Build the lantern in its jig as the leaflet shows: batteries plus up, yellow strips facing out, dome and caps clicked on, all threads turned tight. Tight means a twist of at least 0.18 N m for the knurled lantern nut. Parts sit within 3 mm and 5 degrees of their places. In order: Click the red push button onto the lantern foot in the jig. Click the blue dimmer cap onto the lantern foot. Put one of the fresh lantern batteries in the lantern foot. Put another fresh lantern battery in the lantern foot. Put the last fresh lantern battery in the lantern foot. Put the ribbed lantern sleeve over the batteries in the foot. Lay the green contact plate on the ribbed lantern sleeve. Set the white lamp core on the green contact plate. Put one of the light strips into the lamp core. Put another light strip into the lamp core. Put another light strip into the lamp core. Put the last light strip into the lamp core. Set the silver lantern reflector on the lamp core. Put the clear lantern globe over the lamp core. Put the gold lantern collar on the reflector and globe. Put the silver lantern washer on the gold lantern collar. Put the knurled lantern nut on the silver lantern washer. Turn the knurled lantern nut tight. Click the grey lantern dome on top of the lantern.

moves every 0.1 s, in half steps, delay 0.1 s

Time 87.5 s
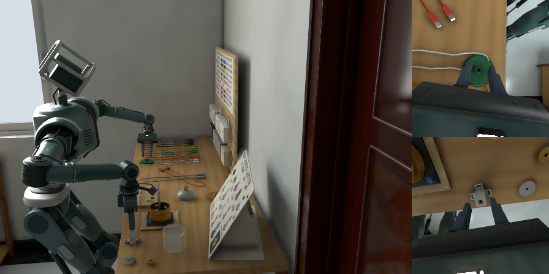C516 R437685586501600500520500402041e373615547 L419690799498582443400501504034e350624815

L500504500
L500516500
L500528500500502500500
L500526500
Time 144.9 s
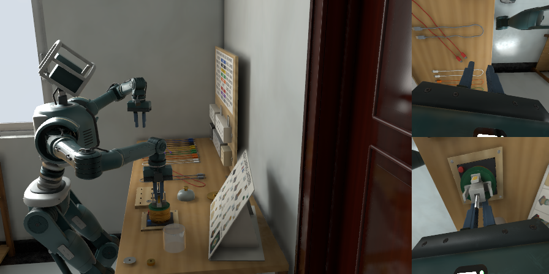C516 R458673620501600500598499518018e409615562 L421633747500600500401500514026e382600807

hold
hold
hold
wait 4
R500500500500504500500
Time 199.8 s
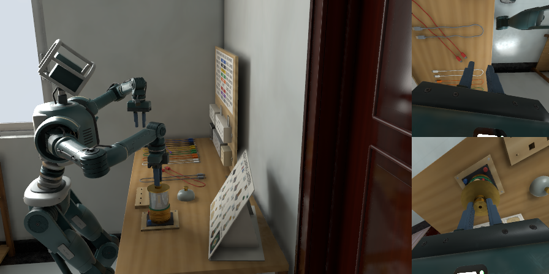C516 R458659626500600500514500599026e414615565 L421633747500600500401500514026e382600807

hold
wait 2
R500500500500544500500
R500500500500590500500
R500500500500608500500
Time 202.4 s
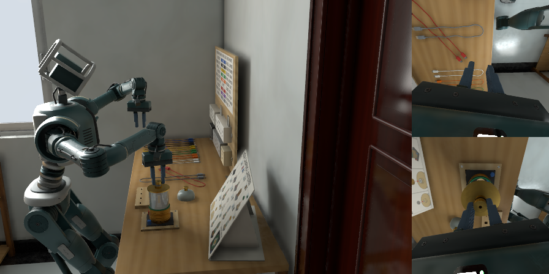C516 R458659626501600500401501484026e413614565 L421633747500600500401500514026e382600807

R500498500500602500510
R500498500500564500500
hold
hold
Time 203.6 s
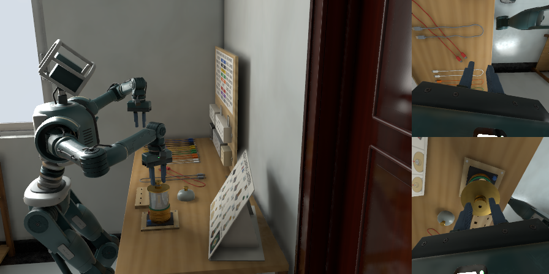C516 R458659626501600500433500425036e414615565 L421633747500600500401500514026e382600807

R500500500500390500500
R500500500500388500500
R500500500500388500500e499498498
R500500500500390500500
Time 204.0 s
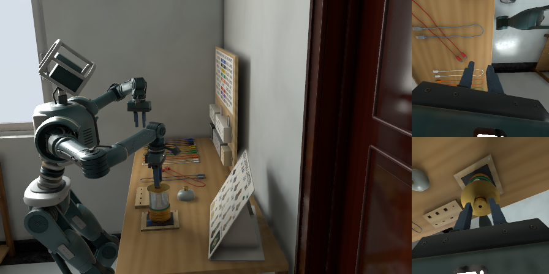C516 R458659626501600500511500401036e414615565 L421633747500600500401500514026e382600807

R500500500500390500500
R500500500501390502500
R500500500501390502500e502494499
R500500500500388500500
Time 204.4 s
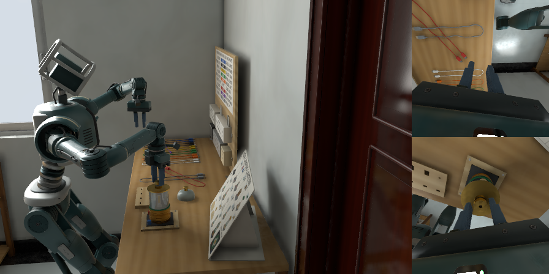C516 R458659627500600500581500441036e414615565 L421633747500600500401500514026e382600807

R500500500500388500500
R500500500500390500500
R502500499500390500500
R500500500500390500500
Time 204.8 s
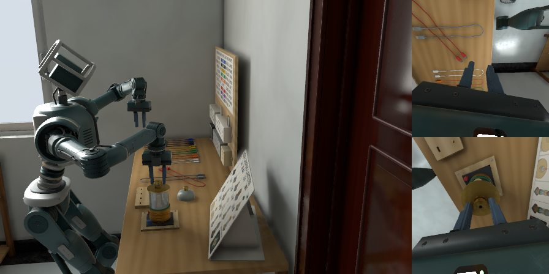C516 R458659626501600500595499531036e414615565 L421633747500600500401500514026e382600807

R500500500501390502500
R500500500501388502500e499496498
R500500500500388500500
R500500500500390500500
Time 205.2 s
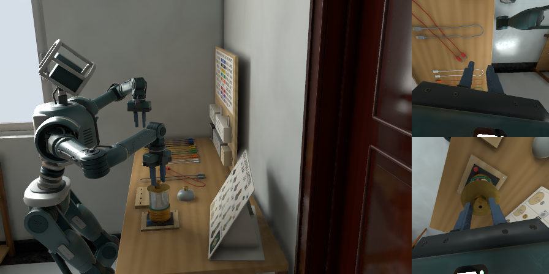C516 R458659626501600500550500587036e414615565 L421633747500600500401500514026e382600807

R500500500500390500500
R500500500500390500500
R499500498500390500500
R500500500500390500500e499498498
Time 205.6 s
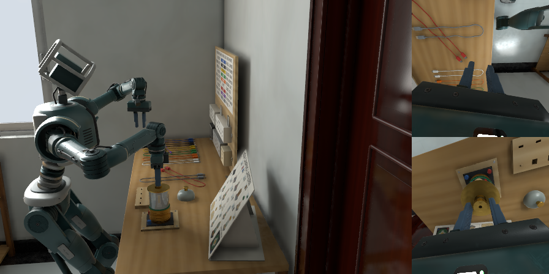C516 R458659626501600500460500592036e414616565 L421633747500600500401500514026e382600807

R500500500500396500500
R500500500500436500500
R500500500500478500500
hold
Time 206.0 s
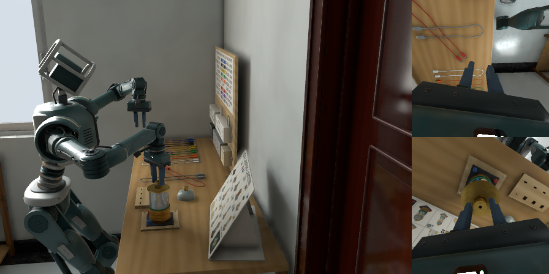C516 R458659626501600500428500569036e414616565 L421633747500600500401500514026e382600807

R500500500500500500487
hold
hold
hold
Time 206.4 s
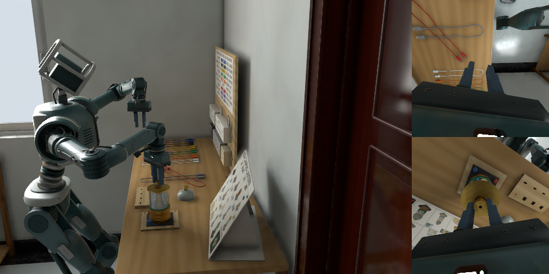C516 R458659626501600500428500569027e414616565 L421633747500600500401500514026e382600807

hold
R500500500500500500496
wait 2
R500500500500546500500
R500500500500592500500
R500500500500610500500e499496498
R500500500500610500500
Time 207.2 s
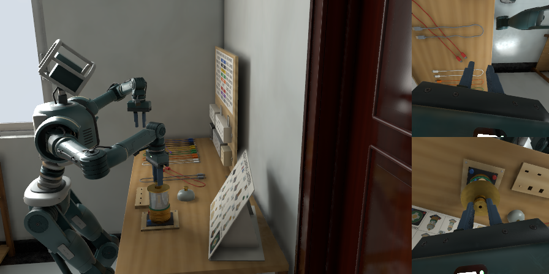C516 R458659626501600500474500597027e414616565 L421633747500600500401500514026e382600807

R500500500500610500500
R500500500500612500500
R500500500500612500500
R500500500500610500500e499496498
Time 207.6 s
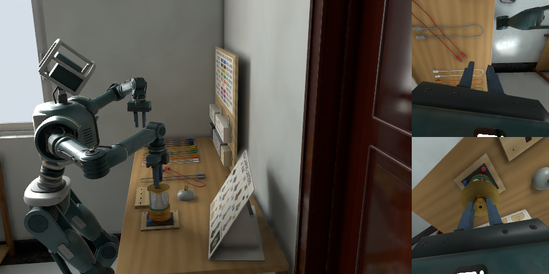C516 R458659627501600500546499589027e414616565 L421633747500600500401500514026e382600807

R499500498500610500500
R499500498500612500500
R499500498500612500500
R500500500498606501500
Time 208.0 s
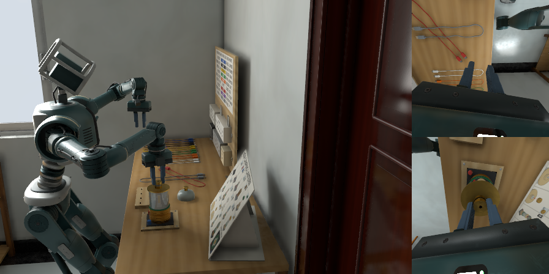C516 R458659627501600501597499526027e413616565 L421633747500600500401500514026e382600807

R500500500498580501500e503492500
R499500498500552500500
R499500498500538500500
R499500498500536500500
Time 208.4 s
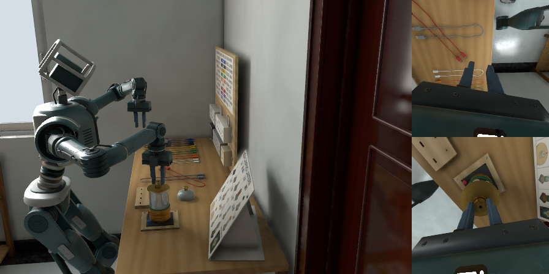C516 R458659626501600500596499472027e413615565 L421633747500600500401500514026e382600807

R499502498500536500500
R500502500500542500500
R500502500498568501500
R499502498500594500500
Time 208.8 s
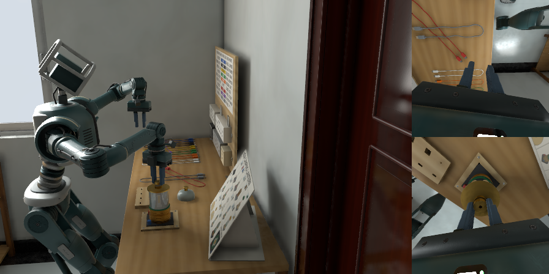C516 R458659627501600500582500443027e414615565 L421633747500600500401500514026e382600807

R499500498500608500500
R499502498498610501500
R499502498498610501500
R499502498500612500500e500494500
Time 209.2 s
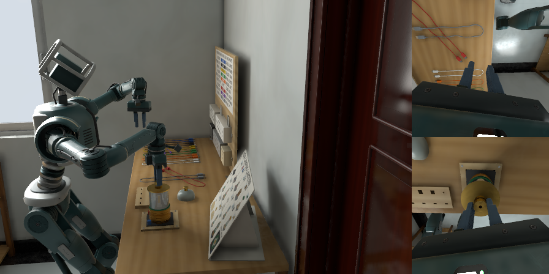C516 R458659626501600500516500401027e414615565 L421633747500600500401500514026e382600807

R499502498498612501500
R499502498498610501500
R497502500498610501500
R498502501498610501500
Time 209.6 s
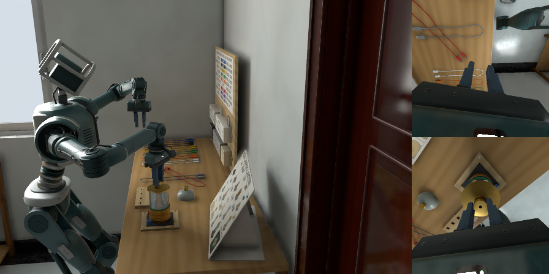C516 R458659626501600501430501429027e413615565 L421633747500600500401500514026e382600807

R500502500498610501500
R500502500498612501500e502492499
R500502500500612500500
R500502500500604500510
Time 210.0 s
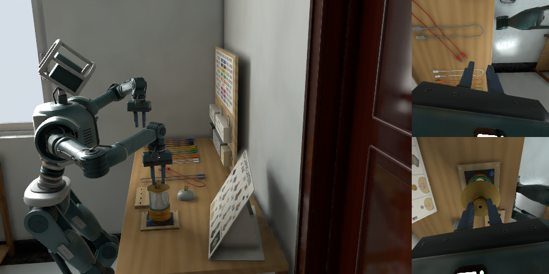C516 R458659626501600500400501494027e413614565 L421633747500600500401500514026e382600807

R500502500500564500500
R500500500500522500500
hold
R500498500500492500500
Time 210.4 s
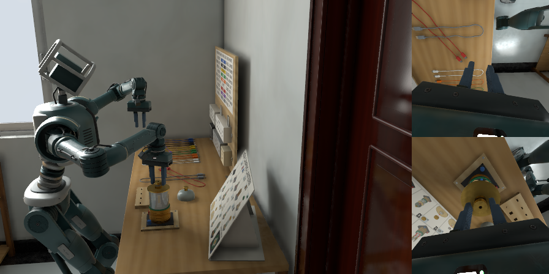C516 R458660626500600500406500533037e413614565 L421633747500600500401500514026e382600807

R500500500500454500500
R500500500500412500500
R500500500500392500500
R501500502500390500500
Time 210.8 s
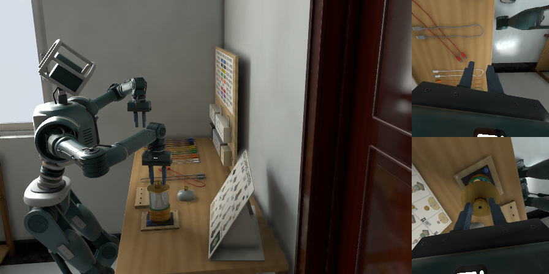C516 R458660626500600500401500489037e414615565 L421633747500600500401500514026e382600807

R500500500500390500500
R500500500500390500500e498498497
R500500500500388500500
R500500500500388500500
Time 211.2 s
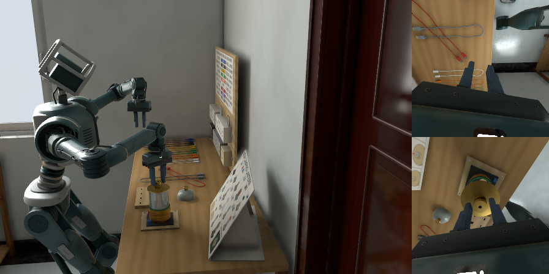C516 R458660626501600500450500413037e414615565 L421633747500600500401500514026e382600807

R500500500501390502500
R500500500501390502500e498498497
R500500500500390500500
R500500500500390500500
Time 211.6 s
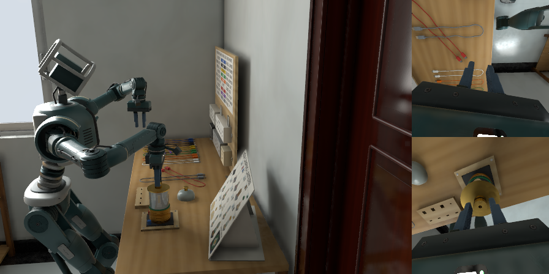C516 R458660626500600500521500402037e414615565 L421633747500600500401500514026e382600807

R500500500500388500500
R500500500500388500500
R500500500500390500500e498496497
R500500500501390502500
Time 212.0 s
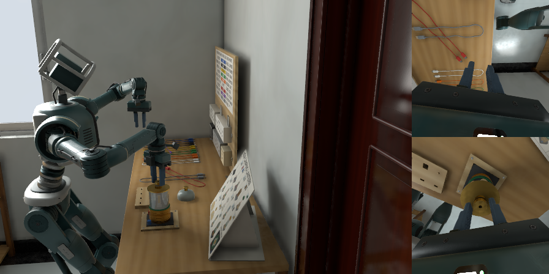C516 R458660626501600500591499459037e414615565 L421633747500600500401500514026e382600807

R500500500501390502500
R500502500500390500500
R500500500500390500500
R500498500501390502500
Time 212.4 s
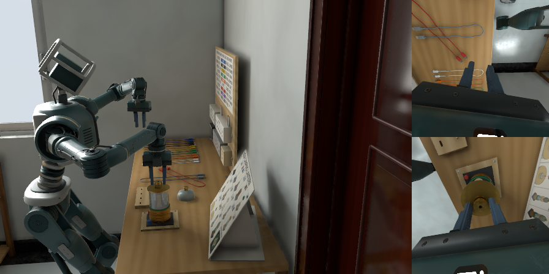C516 R458660626501600500592500540037e414616565 L421633747500600500401500514026e382600807

R500500500501388502500e499496498
R500500500500388500500
R500500500500390500500
R500500500500390500500
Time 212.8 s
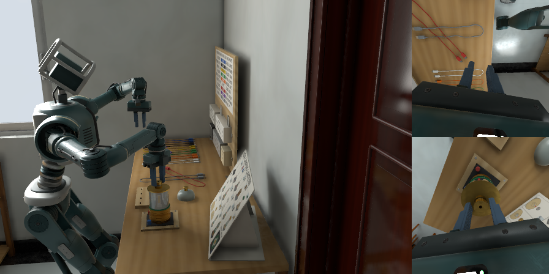C516 R458660626500600500541500591037e414615565 L421633747500600500401500514026e382599807

R500500500500390500500
R500500500501390502500
R500500500501390502500
R500500500500396500500e499494498 Le499500498
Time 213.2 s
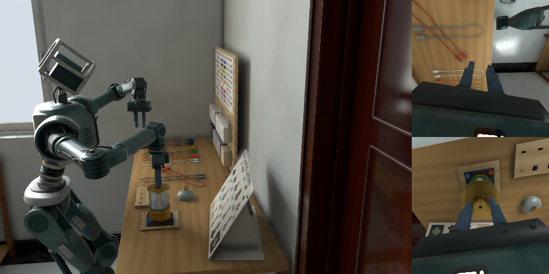C516 R458660626500600500460500592037e414616565 L421633747500600500401500514026e382599807

R500500500500436500500
R500500500500478500500
hold
R500500500500500500487
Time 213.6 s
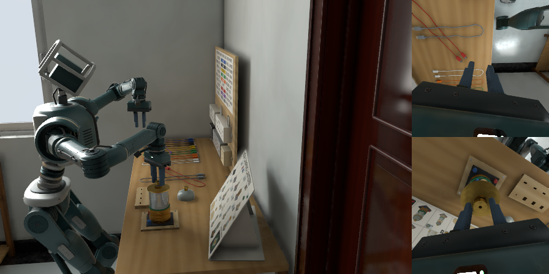C516 R458660626500600500428500569037e414615565 L421633747500600500401500514026e382599807

hold
hold
hold
hold
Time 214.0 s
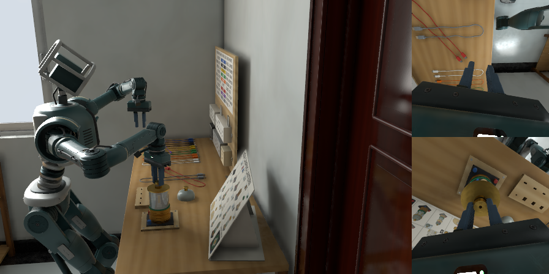C516 R458660626500600500428500569027e414615565 L421633747500600500401500514026e382600807

R500500500500500500496
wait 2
R500500500500546500500
R500500500500592500500
R500500500500610500500
R500500500500610500500
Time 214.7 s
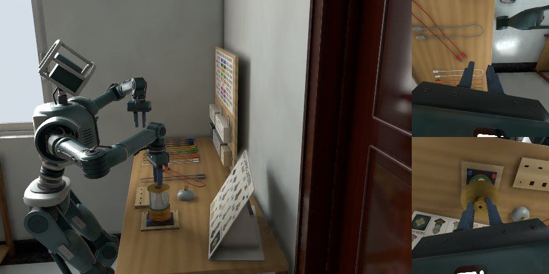C516 R458660626500600500485500599027e414616565 L421633747500600500401500514026e382600807

R500500500499610498500
R500500500499612498500e499494498
R500500500500612500500
R500500500500610500500
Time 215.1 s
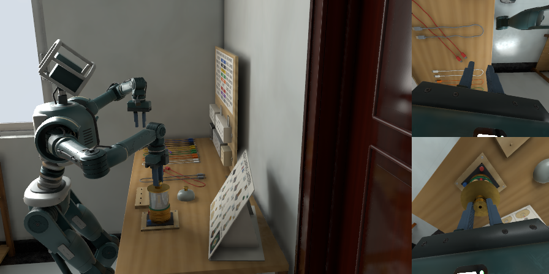C516 R458660627501600500555499584027e414615565 L421633747500600500401500514026e382599807

R499500498500610500500
R499500498500612500500
R499500498500612500500
R500500500500610500500e499496498
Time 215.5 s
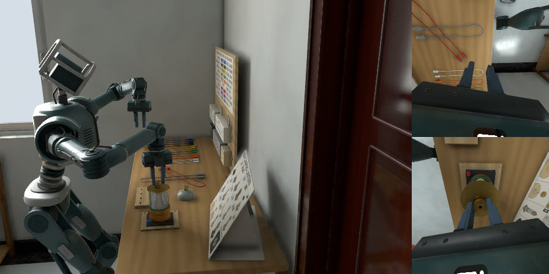C516 R458660627501600501600499505027e414616565 L421633747500600500401500514026e382599807

R500500500498610501500 Le503506500
R499500498498612501500
R499500498500612500500
R499500498500610500500
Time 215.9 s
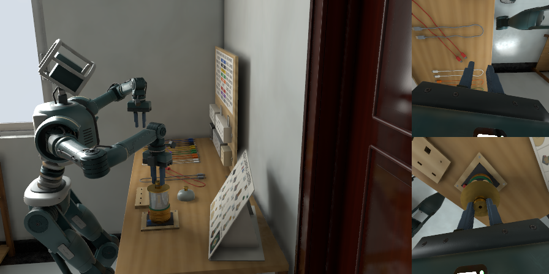C516 R458660627500600500578500437027e414615565 L421633747500600500401500514026e382600807

R499500498500610500500e499496498
R500502500498610501500
R500502500498610501500
R499500498500606500500
